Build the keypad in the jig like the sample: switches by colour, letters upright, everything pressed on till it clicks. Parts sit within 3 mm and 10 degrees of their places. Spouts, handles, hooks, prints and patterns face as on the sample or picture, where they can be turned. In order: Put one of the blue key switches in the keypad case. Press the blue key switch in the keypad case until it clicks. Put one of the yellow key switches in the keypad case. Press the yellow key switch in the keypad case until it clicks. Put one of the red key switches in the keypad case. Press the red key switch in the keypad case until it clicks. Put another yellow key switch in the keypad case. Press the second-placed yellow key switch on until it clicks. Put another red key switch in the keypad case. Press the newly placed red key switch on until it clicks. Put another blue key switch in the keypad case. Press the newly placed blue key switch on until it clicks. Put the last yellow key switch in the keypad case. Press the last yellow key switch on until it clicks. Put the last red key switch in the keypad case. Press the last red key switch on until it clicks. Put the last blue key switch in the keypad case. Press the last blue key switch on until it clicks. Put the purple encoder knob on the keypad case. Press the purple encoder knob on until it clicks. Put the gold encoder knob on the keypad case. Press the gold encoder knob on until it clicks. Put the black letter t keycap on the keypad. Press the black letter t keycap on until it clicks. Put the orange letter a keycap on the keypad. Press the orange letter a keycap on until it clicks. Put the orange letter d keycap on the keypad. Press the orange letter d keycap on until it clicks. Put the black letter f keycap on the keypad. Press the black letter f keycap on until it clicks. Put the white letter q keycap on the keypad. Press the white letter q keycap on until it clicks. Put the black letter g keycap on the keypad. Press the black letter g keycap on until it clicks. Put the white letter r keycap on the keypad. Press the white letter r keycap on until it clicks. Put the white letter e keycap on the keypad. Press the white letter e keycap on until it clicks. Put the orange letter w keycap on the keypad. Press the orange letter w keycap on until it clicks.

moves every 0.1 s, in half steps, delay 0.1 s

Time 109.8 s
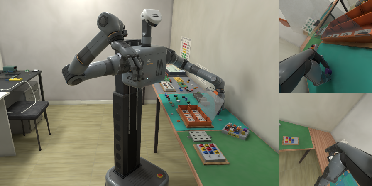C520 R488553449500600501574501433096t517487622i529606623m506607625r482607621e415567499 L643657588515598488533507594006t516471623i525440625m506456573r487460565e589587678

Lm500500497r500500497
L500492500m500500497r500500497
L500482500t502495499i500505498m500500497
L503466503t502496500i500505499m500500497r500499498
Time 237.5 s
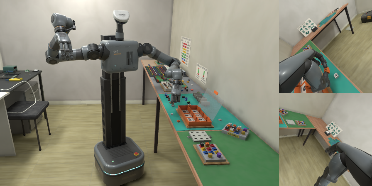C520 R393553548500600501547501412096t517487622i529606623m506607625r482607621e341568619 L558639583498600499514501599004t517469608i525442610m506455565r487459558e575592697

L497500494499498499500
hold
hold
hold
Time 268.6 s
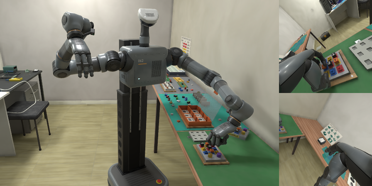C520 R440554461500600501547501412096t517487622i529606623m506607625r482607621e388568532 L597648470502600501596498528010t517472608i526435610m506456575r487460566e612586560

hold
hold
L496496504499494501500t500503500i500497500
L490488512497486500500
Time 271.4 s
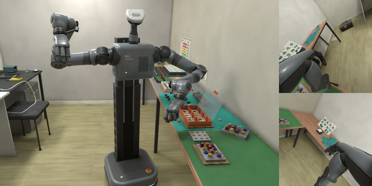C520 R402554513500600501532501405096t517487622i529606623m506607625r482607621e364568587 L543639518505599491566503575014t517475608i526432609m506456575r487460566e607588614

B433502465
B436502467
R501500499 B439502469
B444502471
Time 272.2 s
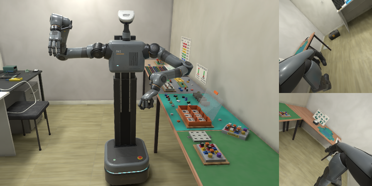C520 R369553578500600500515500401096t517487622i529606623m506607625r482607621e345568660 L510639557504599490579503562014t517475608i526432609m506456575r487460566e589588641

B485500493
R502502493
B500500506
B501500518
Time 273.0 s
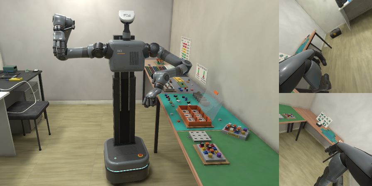C520 R378554574500600501523500403096t517487622i529606623m506607625r482607621e345568659 L520639566504599490573503568014t517475608i526432609m506456575r487460566e590588655

R503500497 B500500568
B500500572
B500500576
B500500577
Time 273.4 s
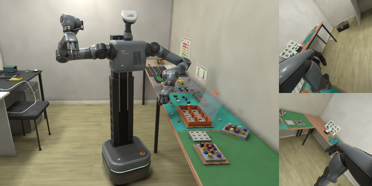C520 R404554558500600501543501410096t517487622i529606623m506607625r482607621e353568635 L545639579506599492557503582014t517475608i526432609m506456575r487460566e594588681

B500500576
B500500572
B500500567
B500500560
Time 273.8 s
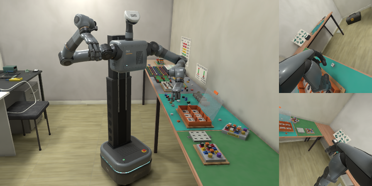C520 R435554547500600501562501422096t517487622i529606623m506607625r482607621e368568610 L567639599508599493537504593014t517475608i526432609m506456575r487460566e592588709

B500500551
B500500540
R497500500 L499500499 B500501529
B499501517
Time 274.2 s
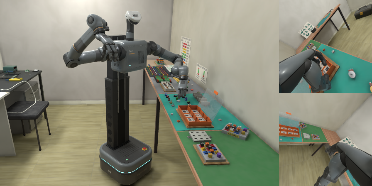C520 R456554543500600501573501432096t517487622i529606623m506607625r482607621e382568594 L579639615509599494523504597014t517475608i526432609m506456575r487460566e587588729

R496500498 L497498497
hold
hold
R500500500
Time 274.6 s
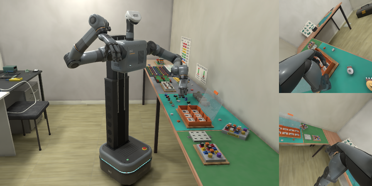C520 R458554543500600501574501433096t517487622i529606623m506607625r482607621e385568592 L579639617509599494522504598014t517475608i526432609m506456575r487460566e585588732

hold
hold
hold
Le497508500 B500500500
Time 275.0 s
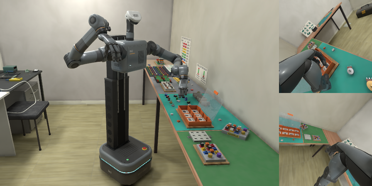C520 R458554543500600501574501433096t517487622i529606623m506607625r482607621e385568592 L579639617509599495522503598014t517475608i526432609m506456575r487460566e586588732

Le484532501
Le472554499
Le465564497
L501502501e461566493
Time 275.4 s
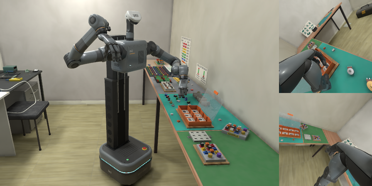C520 R458554543500600501574501433096t517487622i529606623m506607625r482607621e385568592 L579639616509599494522504598014t517475608i526432609m506456575r487460566e582594732

Le455564490
L501500501e451562485
L501500504e455554487
L505502514501498499500e473528500
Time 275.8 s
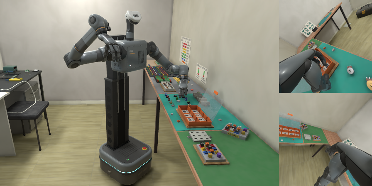C520 R458554543500600501574501433096t517487622i529606623m506607625r482607621e385568592 L579639617508599494522504597014t517475608i526432609m506456575r487460566e570611729

L512500527
L520500552500496500500
L529502573499494499500
L534502588500492497500
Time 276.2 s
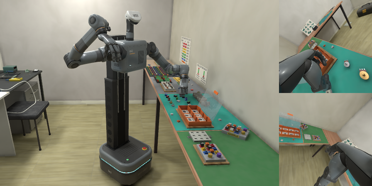C520 R458554543500600501574501433096t517487622i529606623m506607625r482607621e385568592 L583639625509599494520504598014t517475608i526432609m506456575r487460566e569611735

L538502595500492497500
L540504597500492497500
L540504597501492499500e463470578
L538504598501492499500
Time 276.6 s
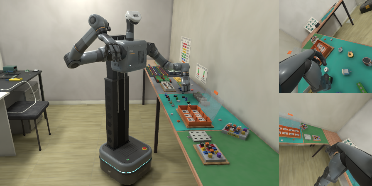C520 R458554543500600501574501433096t517487622i529606623m506607625r482607621e385568592 L592640646512599494513504599014t517475608i526432609m506456575r487460566e563605753

L538506598500494497500
L540508599500494497500
L541506598501492499500
L540506597501492499500
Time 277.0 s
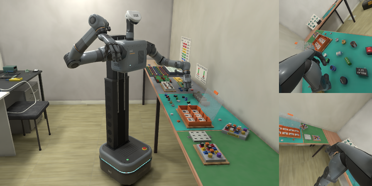C520 R458554543500600501574501433096t517487622i529606623m506607625r482607621e385568592 L600641667513599494508505600014t517475608i526432609m506456575r487460566e553598769

L540508597501492499500
L540510597501492499500
L541510598501492499500
L540510599501492499500
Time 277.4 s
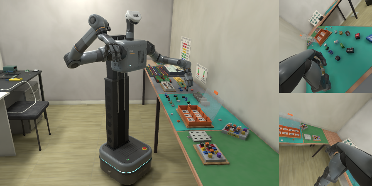C520 R458554543500600501574501433096t517487622i529606623m506607625r482607621e385568592 L609643688515599495502505600014t517475608i526432609m506456575r487460566e544593777

L540510599500492497500
L540510597500492497500
L540510597501492499500
L538512598501492499500
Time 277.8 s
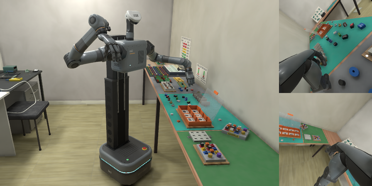C520 R458554543500600501574501433096t517487622i529606623m506607625r482607621e385568592 L618645710517599496496505600014t517475608i526432609m506456575r487460566e536591780

L541510598501492499500e487516495
L540512597501492499500
L540512597500492497500
L538512598500492497500
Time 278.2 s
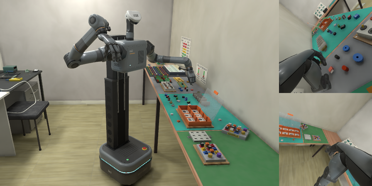C520 R458554543500600501574501433096t517487622i529606623m506607625r482607621e385568592 L629648734519598497490505599014t517475608i526432609m506456575r487460566e534594780

L538512598501492499500
L538510595501492499500
L537510591501492499500
L535510582501492499500
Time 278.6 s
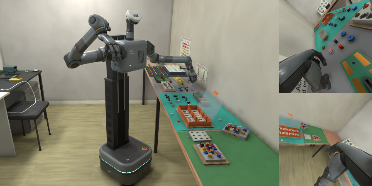C520 R458554543500600501574501433096t517487622i529606623m506607625r482607621e385568592 L636650753519598497484506599014t517475608i526432609m506456575r487460566e538594779

L528512569501494499500
L521516549501496499500
L513518529
L504516513501498499500
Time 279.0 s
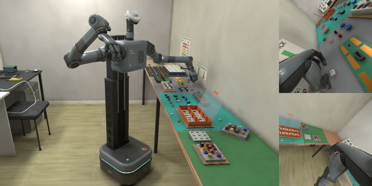C520 R458554543500600501574501433096t517487622i529606623m506607625r482607621e385568592 L642653766520598498481506598014t517475608i526432609m506456575r487460566e544594776

L501512504
hold
hold
hold
hold
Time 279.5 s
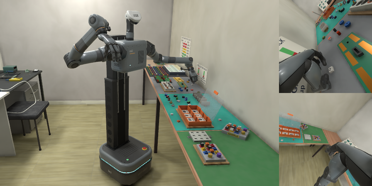C520 R458554543500600501574501433096t517487622i529606623m506607625r482607621e385568592 L642656767521598499480505598014t517475608i526432609m506456575r487460566e546594775

hold
L496506496
L492514494500502500500
L492522494
L495524494500502500500
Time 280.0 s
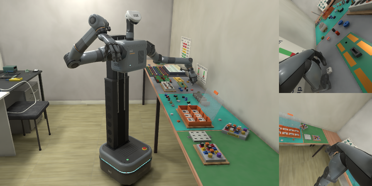C520 R458554543500600501574501433096t517487622i529606623m506607625r482607621e385568592 L641658766521598499481505598014t517475608i526432609m506456575r487460566e545595775

L497522497
L499516499
L500510500
hold
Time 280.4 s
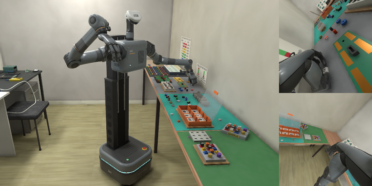C520 R458554543500600501574501433096t517487622i529606623m506607625r482607621e385568592 L641661765521598499482505598014t517475607i526433608m506456575r487460566e545597774

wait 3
Lt501501501
Li500499501
hold
L500504500t501498501i500502501
L500500500t500495501i499504501
L500494500t500495500
Li500505500
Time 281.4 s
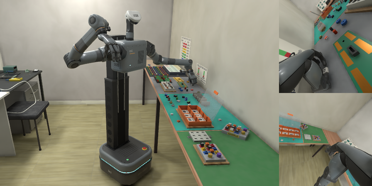C520 R458554543500600501574501433096t517487622i529606623m506607625r482607621e385568592 L641661765521598499482505598011t517473608i526434609m506456575r487460566e545597774

Li499506500
L500498500t500499500
Lt500498500i499505500
Lt500502500i500501499
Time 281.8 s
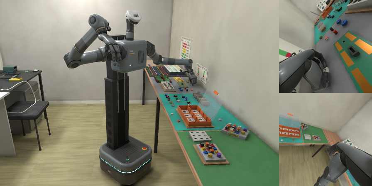C520 R458554543500600501574501433096t517487622i529606623m506607625r482607621e385568592 L641660765521598499482505598005t517470608i525441610m506456575r487460566e545596774

Lt501499499i500502498m500500499r500499499
Lt501498498i500503497m500500497r500500497
hold
Lt500496499i499504499m500500497r500500497
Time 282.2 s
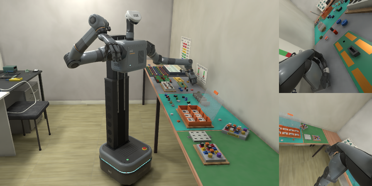C520 R458554543500600501574501433096t517487622i529606623m506607625r482607621e385568592 L641660765521598499482505598004t517470607i525442608m506456573r487460565e545596774

Lm500500497r500500497
Lm500500497r500500497
Lm500500497r500500497
L500492500
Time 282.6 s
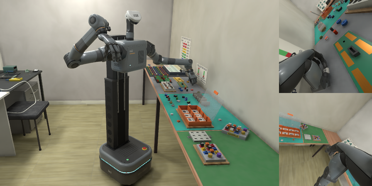C520 R458554543500600501574501433096t517487622i529606623m506607625r482607621e385568592 L641660765521598499482505598004t517470607i525442609m506456569r487460561e545596774

L500484500m500500497r500499498e498488510
L500470500
L499460496
L494460484r500499499
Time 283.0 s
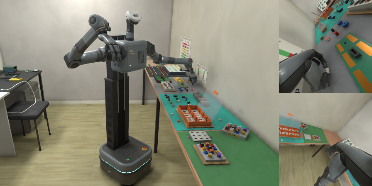C520 R458554543500600501574501433096t517487622i529606623m506607625r482607621e385568592 L641657765521598499482505598004t517470608i525442609m506456566r487459559e544594776

L487466468500498500500
L481476447500494500500
L475484425500494500500
L470490411500494500500
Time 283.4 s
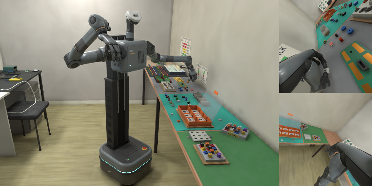C520 R458553543500600501574501433096t517487622i529606623m506607625r482607621e385568592 L637649756521598500479505598004t517470608i525442609m506456566r487458558e537593780

L467490405499492499500e463500510
L465490402497492500500
L465490402499492501500
L466490404500492500500
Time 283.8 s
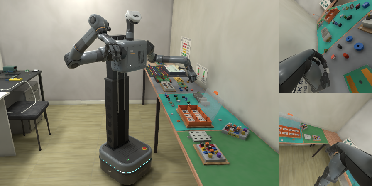C520 R458553543500600501574501433096t517487622i529606623m506607625r482607621e385568592 L631647738521598500474505596004t517470608i525442609m506456566r487458558e531593781

L466490404499492499500
L465490402499492499500
L467488402500494500500
L467488402499494501500
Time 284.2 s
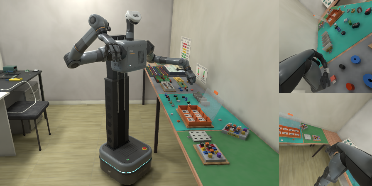C520 R458554543500600501574501433096t517487622i529606623m506607625r482607621e385568592 L623645717521598502468505595004t517470608i525442609m506456566r487458558e529595781

L466490404497492500500
L465490402499492499500
L466490404500492500500
L466490404499492501500
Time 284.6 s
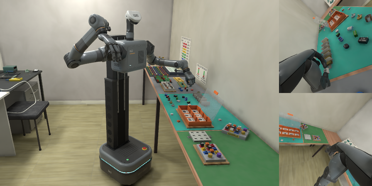C520 R458554543500600501574501433096t517487622i529606623m506607625r482607621e385568592 L615642696521598503463505593004t517470608i525442609m506456566r487458558e532599777

L467490402497492500500
L467490405499492499500
L466492404500492500500
L467492405500492500500
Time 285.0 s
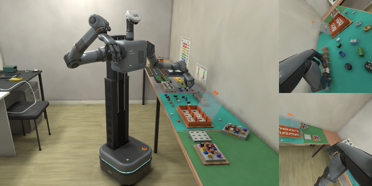C520 R458554543500600501574501433096t517487622i529606623m506607625r482607621e385568592 L608640675521598504457506590004t517470608i525442609m506456566r487458558e539608768

L470492411500492500500
L472494422500494500500
L477496437499496501500
L485498460
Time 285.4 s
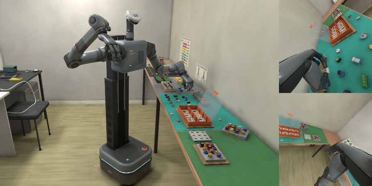C520 R458554543500600501574501433096t517487622i529606623m506607625r482607621e385568592 L600638653520598506452505588004t517470608i525442609m506456566r487458558e548617751

L491498478500498500500
L496500490
hold
hold
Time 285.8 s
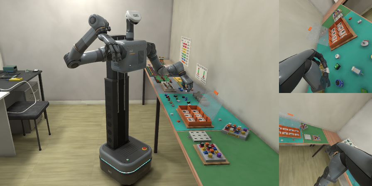C520 R458554543500600501574501433096t517487622i529606623m506607625r482607621e385568592 L598638649520598506451505587004t517470608i525442609m506456566r487458558e549618749

hold
B502500497
B507500489
B515500476
